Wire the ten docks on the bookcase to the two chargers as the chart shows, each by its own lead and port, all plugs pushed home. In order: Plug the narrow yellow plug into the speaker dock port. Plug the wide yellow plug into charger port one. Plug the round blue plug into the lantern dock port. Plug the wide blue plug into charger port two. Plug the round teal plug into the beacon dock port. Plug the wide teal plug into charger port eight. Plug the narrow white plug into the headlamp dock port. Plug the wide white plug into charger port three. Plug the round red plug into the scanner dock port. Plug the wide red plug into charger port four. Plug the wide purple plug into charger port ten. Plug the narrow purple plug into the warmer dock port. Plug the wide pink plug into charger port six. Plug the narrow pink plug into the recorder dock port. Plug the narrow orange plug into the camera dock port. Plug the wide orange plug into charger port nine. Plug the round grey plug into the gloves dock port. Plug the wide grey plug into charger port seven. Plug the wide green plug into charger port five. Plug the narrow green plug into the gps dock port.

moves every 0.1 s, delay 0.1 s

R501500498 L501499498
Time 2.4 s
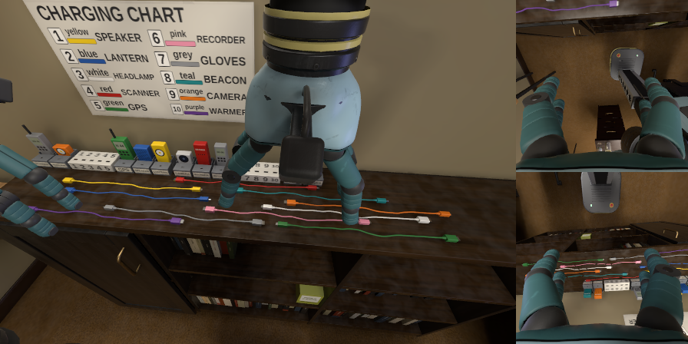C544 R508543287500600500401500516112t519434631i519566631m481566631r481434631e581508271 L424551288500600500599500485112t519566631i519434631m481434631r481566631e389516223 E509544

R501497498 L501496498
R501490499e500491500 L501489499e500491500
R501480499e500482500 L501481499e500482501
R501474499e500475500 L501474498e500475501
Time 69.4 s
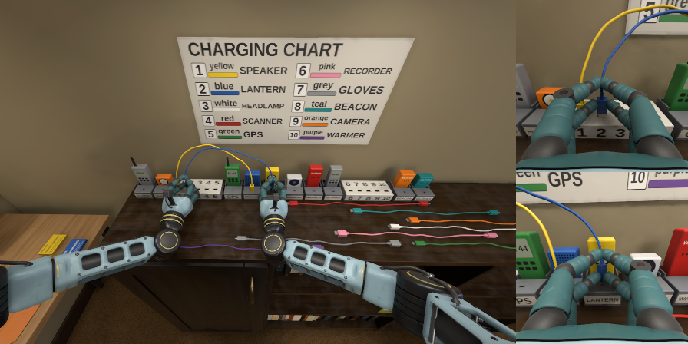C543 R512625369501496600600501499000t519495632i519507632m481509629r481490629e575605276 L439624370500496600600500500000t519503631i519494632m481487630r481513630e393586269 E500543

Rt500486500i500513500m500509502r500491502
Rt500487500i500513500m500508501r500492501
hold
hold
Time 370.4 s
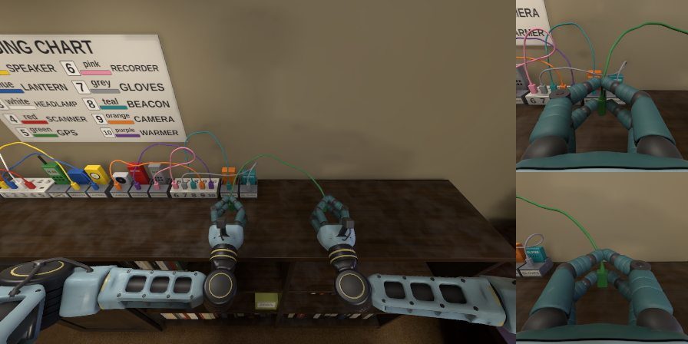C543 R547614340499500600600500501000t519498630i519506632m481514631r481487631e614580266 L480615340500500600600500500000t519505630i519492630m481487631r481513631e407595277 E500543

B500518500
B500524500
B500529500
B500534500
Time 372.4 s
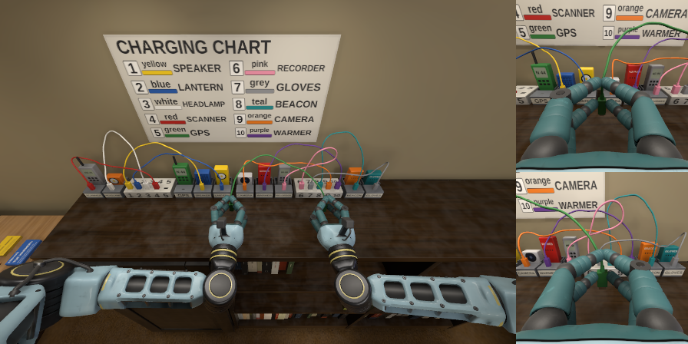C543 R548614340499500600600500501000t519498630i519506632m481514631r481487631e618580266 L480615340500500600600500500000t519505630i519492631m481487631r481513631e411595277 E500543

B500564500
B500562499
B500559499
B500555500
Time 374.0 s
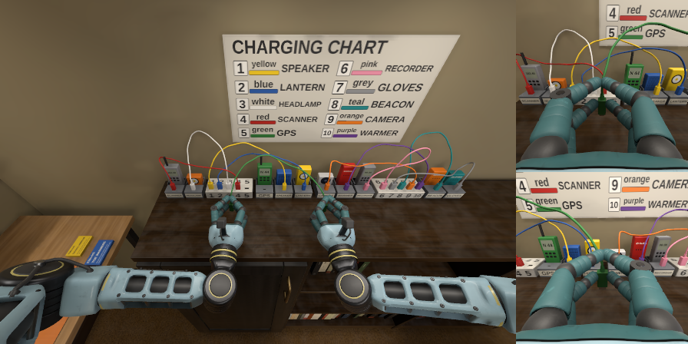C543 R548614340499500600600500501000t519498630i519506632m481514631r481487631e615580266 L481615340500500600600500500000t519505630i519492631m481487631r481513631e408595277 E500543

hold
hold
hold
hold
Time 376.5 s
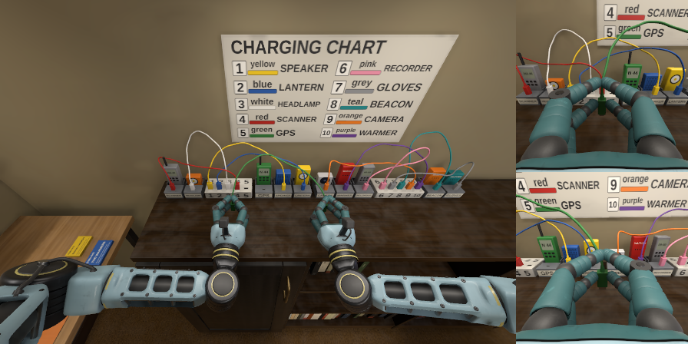C543 R548614340499500600600500501000t519498630i519506632m481514631r481487631e614580266 L483615341500500600600500500000t519505630i519492630m481487631r481513631e409595277 E500543

R502501500 L552508523503499499500e556512516
L552508532503499499500e558507516
L544507540i500504499e554500514
L526506546e539495511
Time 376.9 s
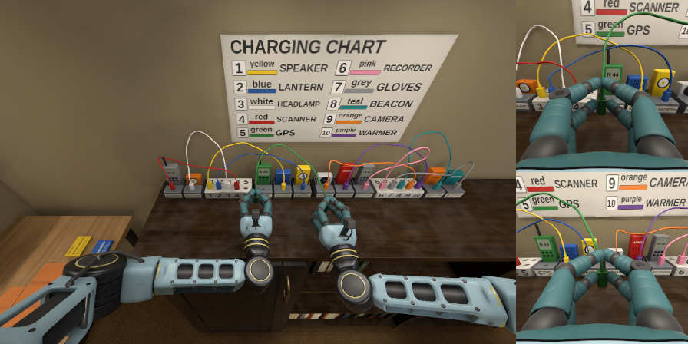C543 R549615340499500600600500501000t519498630i519506632m481514631r481487631e614580265 L500618351497496600600499503000t519505630i519492630m481487631r481513631e426599282 E500543

L511504546e526492510
L501502537e515492509
L498501525
L498499513
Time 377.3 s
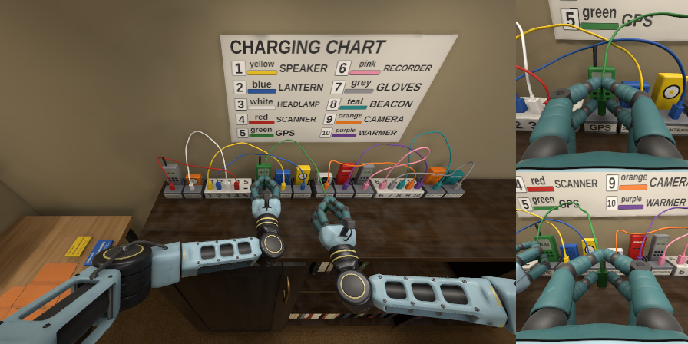C543 R549615340499500600600500501000t519498630i519506632m481514631r481487631e614580265 L505620367497496600600499503000t519505630i519492630m481487631r481513631e438598286 E500543

hold
hold
hold
hold
hold
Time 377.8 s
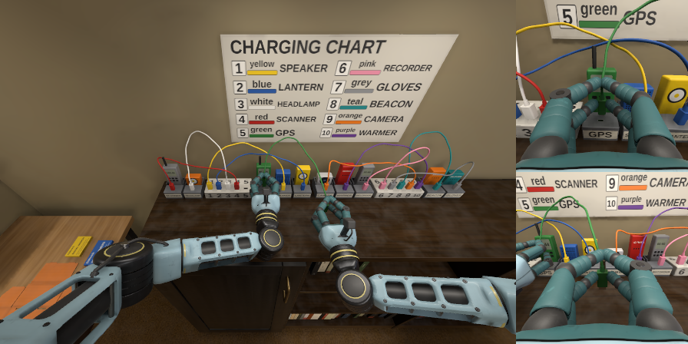C543 R549615340499500600600500501000t519498630i519506632m481514631r481487631e614580265 L505620369498496600600499502000t519505630i519492630m481487631r481513631e439597286 E500543

R498499499 L498500499
hold
R498499499
L498499499
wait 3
L499499498
hold
hold
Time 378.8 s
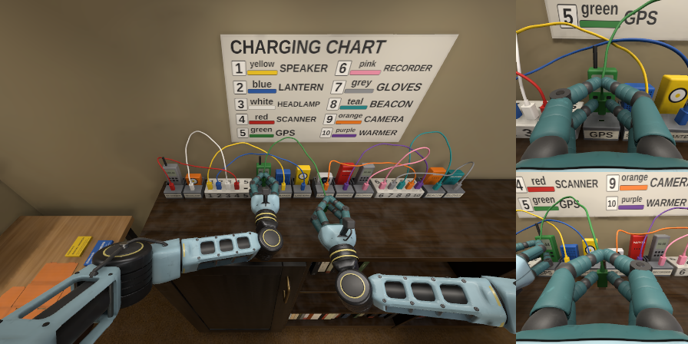C543 R548615340499500600600500501000t519498630i519506632m481514631r481487631e614580265 L504620369498496600600499502000t519505630i519492630m481487631r481513631e439597286 E500543

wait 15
Li500503498
hold
hold
Li500503499
hold
hold
hold
hold
hold
hold
hold
hold
Li500504499
hold
hold
hold
hold
L499502499
L499505498
L499505498
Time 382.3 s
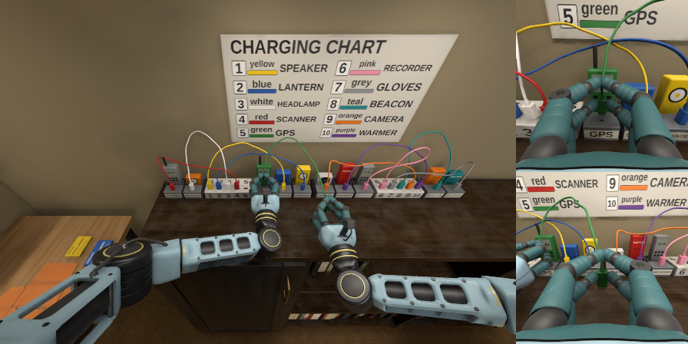C543 R548615340499500600600500501000t519498630i519506632m481514631r481487631e614580265 L504621369498496600600499502000t519505630i519492631m481487631r481513631e439597286 E500543

L499504498
hold
L499502499
hold
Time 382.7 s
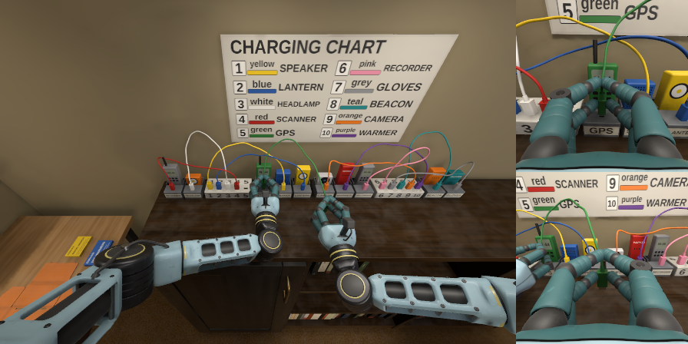C543 R548615340499500600600500501000t519498630i519506632m481514631r481487631e614580265 L504622369498496600600499502000t519505630i519492631m481487631r481513631e439598286 E500543

hold
hold
hold
hold
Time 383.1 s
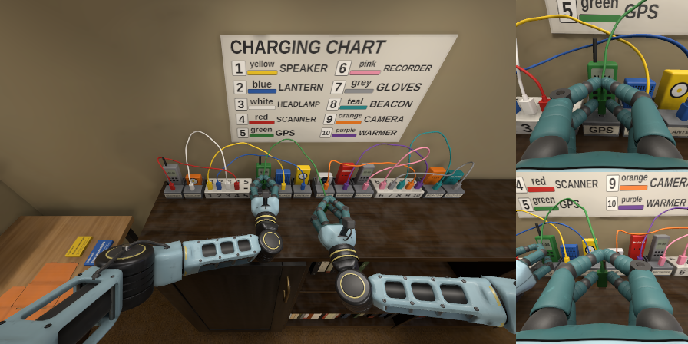C543 R548615340499500600600500501000t519498630i519506632m481514631r481487631e614580265 L504623369498496600600499502000t519505630i519492631m481487631r481513631e440598286 E500543

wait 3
Lt500513501i500488501m500513495r500487495
Li500489500m500515493r500485493
Li500491501
Lt500503500i500497500
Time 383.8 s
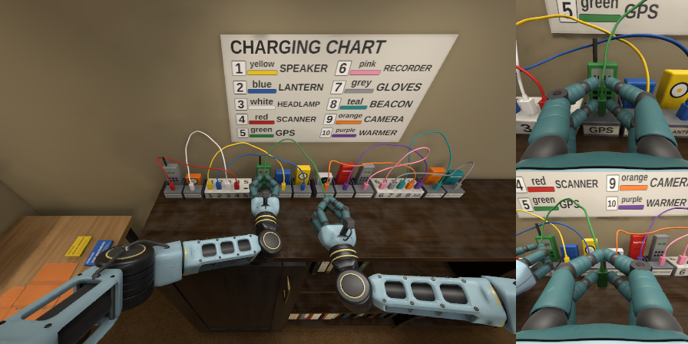C543 R548615340499500600600500501000t519498630i519506632m481514631r481487631e614580265 L504623369498496600600499502012t519514631i519486631m481488631r481512631e440598286 E500543

Lm500514494r500486494
Li500501500
Lt500499500
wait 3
L498500499498500500500t500499500i500501500
L499500499495500500500
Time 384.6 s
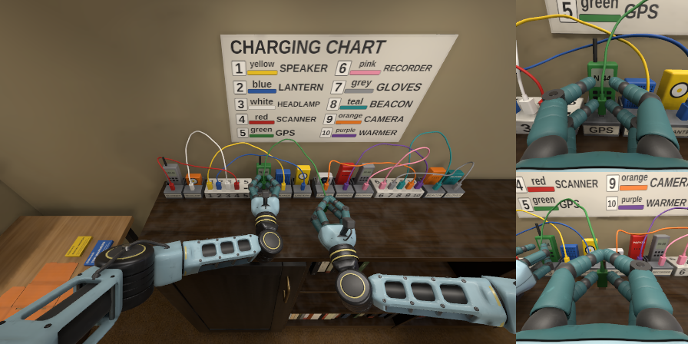C543 R548615340499500600600500501000t519498630i519506632m481514631r481487631e614580265 L504623369498497600600499502017t519517631i519484631m481488631r481512630e440598286 E500543

L499500500491500500500
L499501501488500499500
L499502501486500499500
L499502501486500500500e497503498
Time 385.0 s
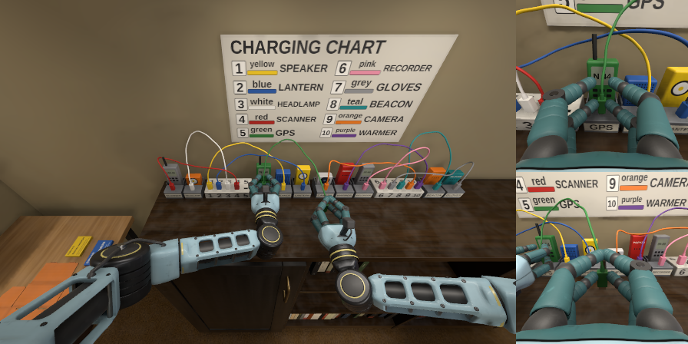C543 R548615340499500600600500501000t519498630i519506632m481514631r481487631e614580265 L504623369498508600600499502015t519516631i519484631m481488631r481512630e438597286 E500543

L499503501488500500500
L498502501491500500500e500505496
L498502500494500500500
hold
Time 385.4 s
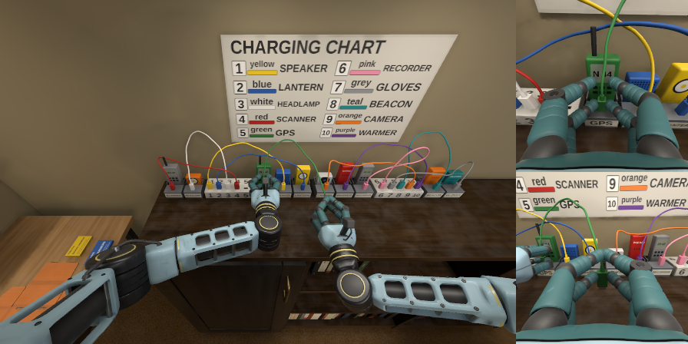C543 R548615341499500600600500501000t519498630i519506632m481514631r481487631e614580266 L504624370498522598600499502015t519516631i519484631m481488631r481512630e437598286 E500543

hold
hold
hold
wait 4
Lt500496501i500505500m500499501r500502501e502503497
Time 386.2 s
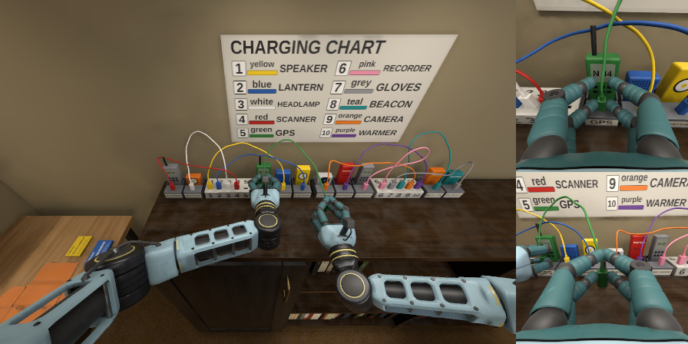C543 R548615341499500600600500501000t519498630i519506632m481514631r481487631e614580266 L504624370498523597600499502015t519516631i519484631m481488631r481512630e437598286 E500543

L499501500
Lt500495500i500505500m500499500
Lt500494500i500505500
Lt500494500i500505500
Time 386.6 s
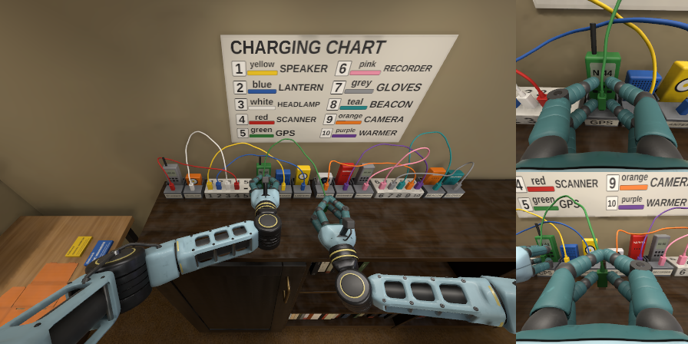C543 R548615340499500600600500501000t519498630i519506632m481514631r481487631e614580265 L504624370498524597600499502006t519511631i519489631m481486631r481514631e437599284 E500543

Lt500494500i500505500
L499498499t500494500i500506500e502504497
Lt500492499i500507499e502506496
L499498500t500492496i500511495m500508497r500491497
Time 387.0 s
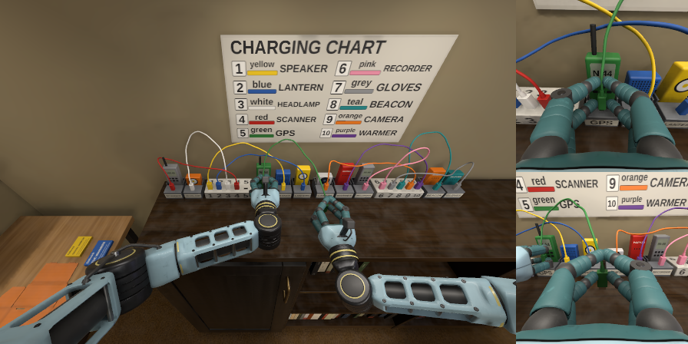C543 R548615340499500600600500501000t519498630i519506632m481514631r481487631e614580265 L504624370498524597600499502001t519508633i519490633m481486631r481514631e437600284 E500543

L499498501t500480489i500528484m500525488r500474487e503505496
Lt500471481i500541470m500537476r500462475
Lt500468478i500543465m500540471r500459470
L498499499
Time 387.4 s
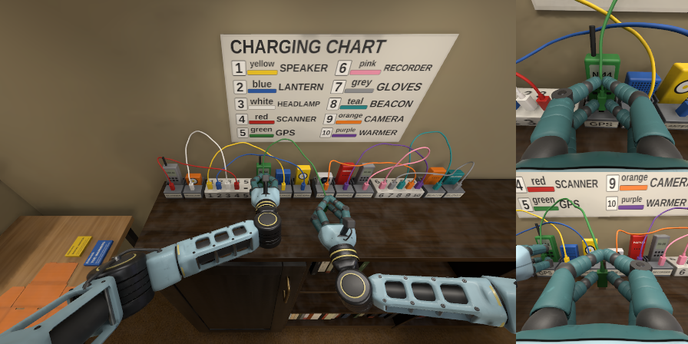C543 R548615340499500600600500501000t519498630i519506632m481514631r481487631e614580265 L504623370498524597600499502000t519507633i519492632m481489630r481512631e438601282 E500543

Li500540467
hold
hold
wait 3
L499499496507499501500
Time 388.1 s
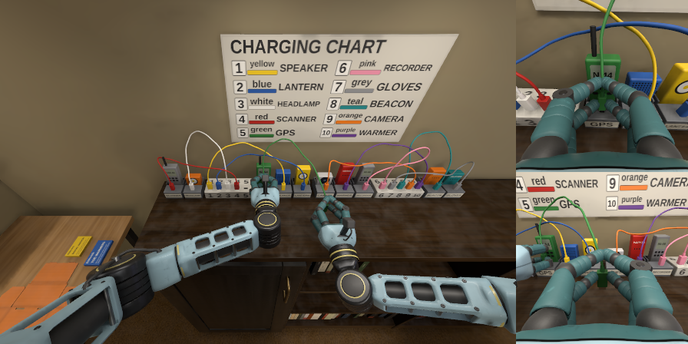C543 R548615340499500600600500501000t519498630i519506632m481514631r481487631e614580265 L504623371498524597600499502000t519504631i519494631m481489630r481511631e438601282 E500543

L499499494513499501500
L500499494512499501500
hold
hold
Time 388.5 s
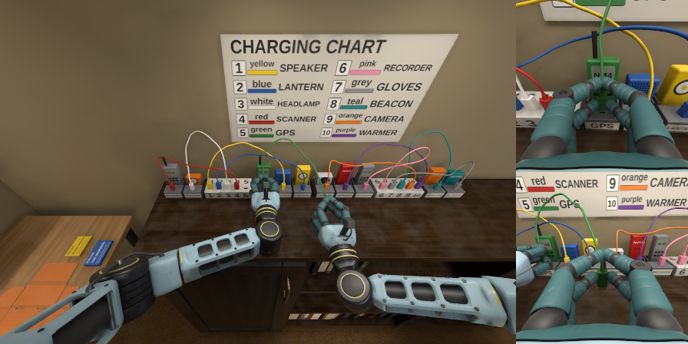C543 R548615340499500600600500501000t519498630i519506632m481514631r481487631e614580265 L504623369496512599600500504000t519504631i519494631m481489630r481511631e439603281 E500543

hold
hold
hold
hold
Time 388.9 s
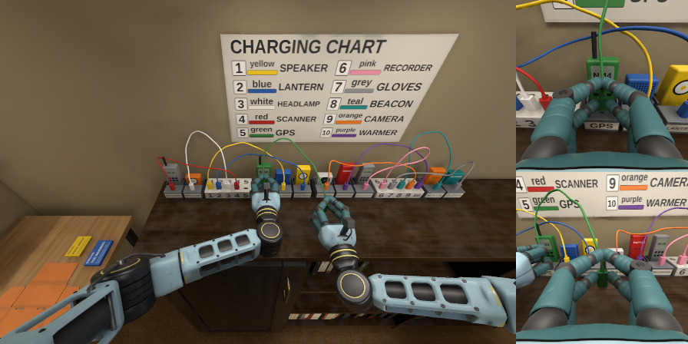C543 R548615340499500600600500501000t519498630i519506632m481514631r481487631e614580265 L504623369496511599600500504000t519504631i519494631m481489630r481511631e439603281 E500543

hold
L498500499
hold
L498502498
L498503498
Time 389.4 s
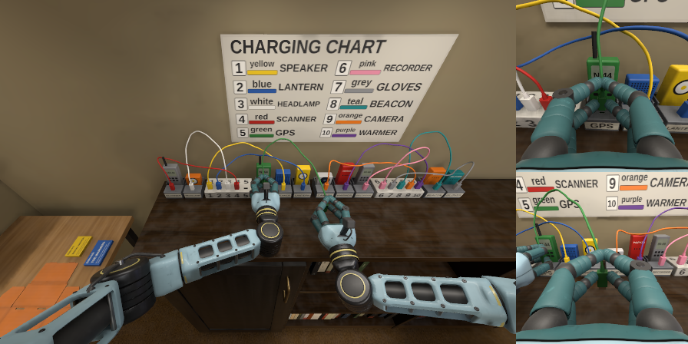C543 R548615340499500600600500501000t519498630i519506632m481514631r481487631e614580265 L504623369496511599600500504000t519504631i519494631m481489630r481511631e439603281 E500543

L499504498
L499503499
L499502499
Lt500472480
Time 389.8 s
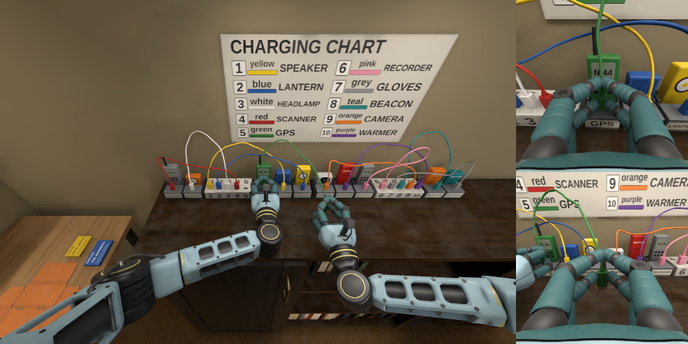C543 R548615340499500600600500501000t519498630i519506632m481514631r481487631e614580265 L504624369496511599600500504000t519504631i519494631m481489630r481511631e439603281 E500543

L499501499500500500500
hold
hold
L499502500
L499504500
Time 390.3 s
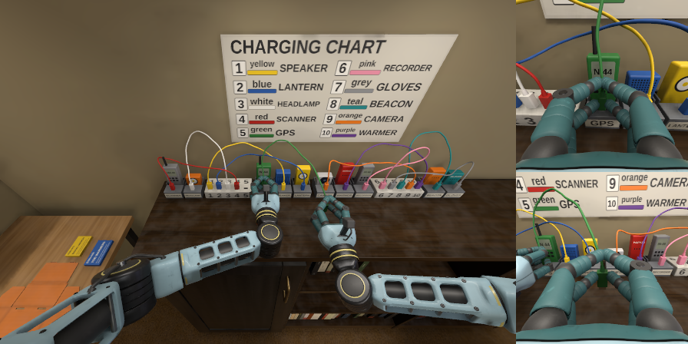C543 R548615340499500600600500501000t519498630i519506632m481514631r481487631e614580265 L504625369496511599600501504000t519504631i519494631m481489630r481511631e439603281 E500543

L498506500
L498508501
L498509501
L498510502
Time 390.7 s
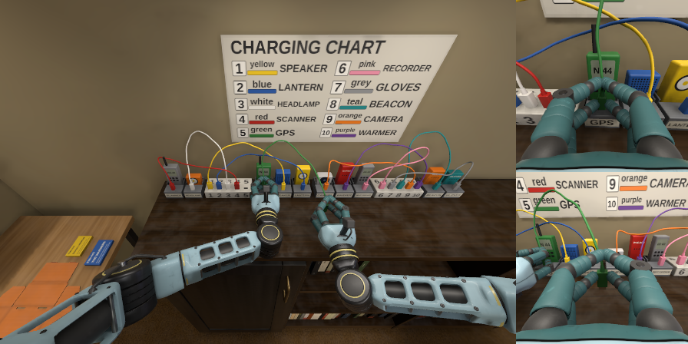C543 R548615341499500600600500501000t519498630i519506632m481514631r481487631e614580266 L504625370497510599600500503000t518504631i519494631m481489630r481511631e440603281 E500543

hold
hold
hold
hold
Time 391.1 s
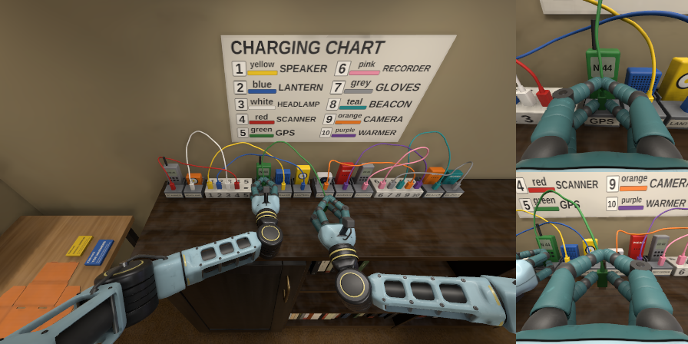C543 R548615341499500600600500501000t519498630i519506632m481514631r481487631e614580267 L504626370497510599600500503000t519504631i519494631m481489630r481511631e441604282 E500543

L498503500t500475483i500536472m500536476r500463475
L498500499t500489492i500520487m500521489r500478488
L498499499t500506499i500498498m500502499r500498498
Lt500512500i500489500m500494501r500505500
Lt500513501i500488500m500493501r500505500
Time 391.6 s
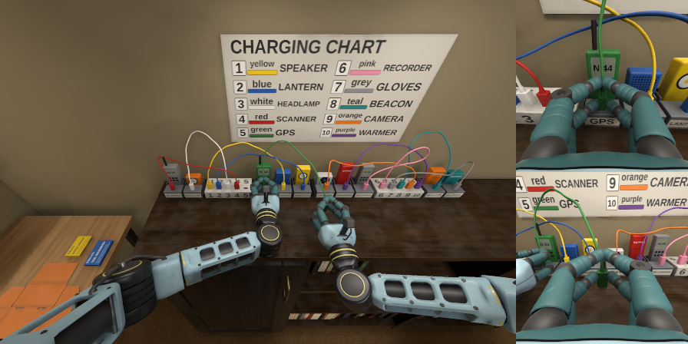C543 R548615341499500600600500501000t519498630i519506632m481514631r481487631e614580265 L504626369497511599600500503000t519508630i519492631m481488630r481513631e440604280 E500543

Lt500510500i500490500m500493500r500505500
Lt500503500i500496500m500497500r500503500
L498499497r500501500
L498499493i500501500m500501500r500499500
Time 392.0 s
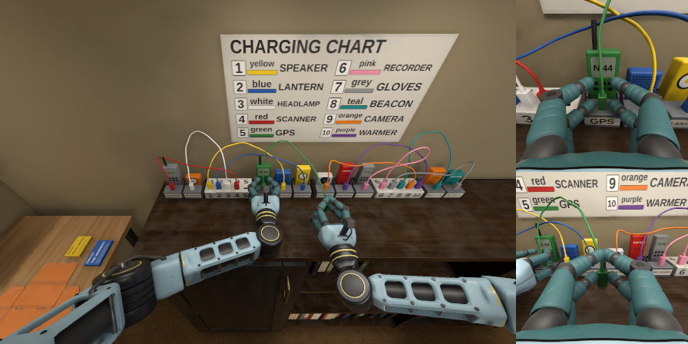C543 R548615340499500600600500501000t519498630i519506632m481514631r481487631e614580265 L504626369496511599600500504021t519519631i519482631m481482631r481518631e440604280 E500543

L499500485t500499500
L500500471e491505493
R496500499 L500499456e487508489
R484500501501500499500 L499498441e484511484
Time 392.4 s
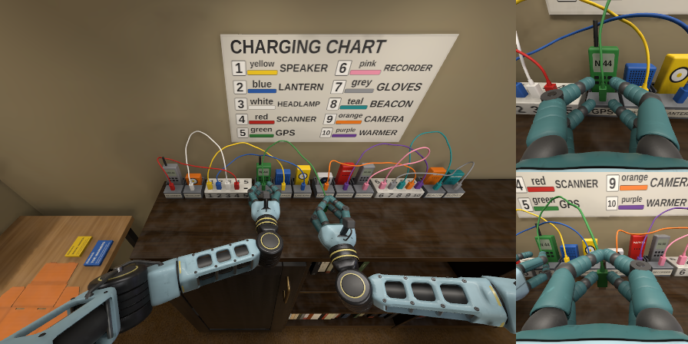C543 R548615340499500600600500501000t519498630i519506632m481514631r481487631e614580265 L504626362497511599600501503018t519517631i519483631m481483631r481517631e438605278 E500543

R469501504 L495496434e482513480
R450502508 L477493445502500500500e468508481
R435504511501500500500 L456491462503500500500e453500483
R427505512501500500500 L438489481504500500500e440490485
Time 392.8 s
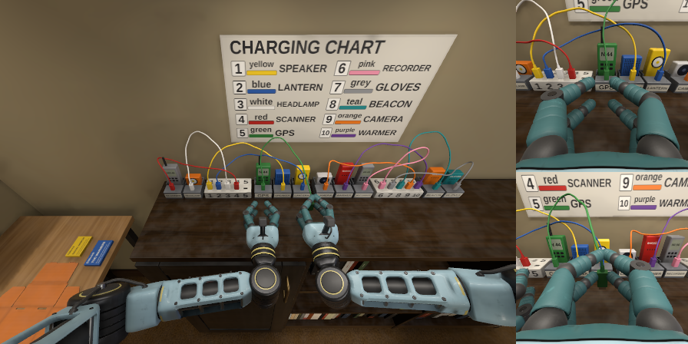C543 R536616343499499600600500501000t519498630i519506632m481514631r481487631e607585272 L500625342497511599600501502018t519517631i519483631m481483631r481517631e429609273 E500543

R424504512502500499500 L428488493504500500500e436481485
R425504512 L425487499504500500500e435473483
R427504513 L425487500505500500500e438466479
R431504518501499500500 L426487500505500500500e442461476
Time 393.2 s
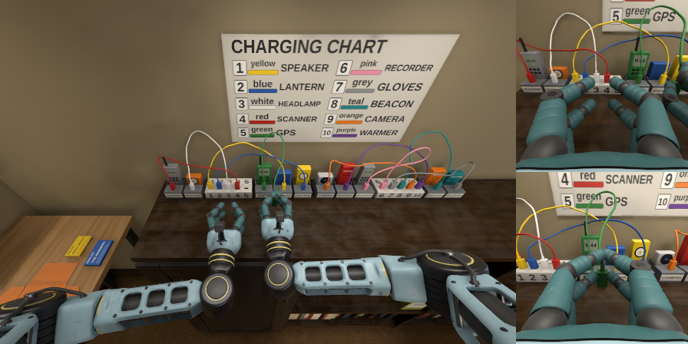C543 R509618348500497600600499500000t519498630i519506632m481514631r481487631e585595282 L475620338498507600600500502018t519517631i519483631m481483631r481517631e407603266 E500543

R439504526 L428487500505500500500e449458474
R459504539 L438488501
R481504547 L453490501503500500500
R497503542499499500500 L474494500
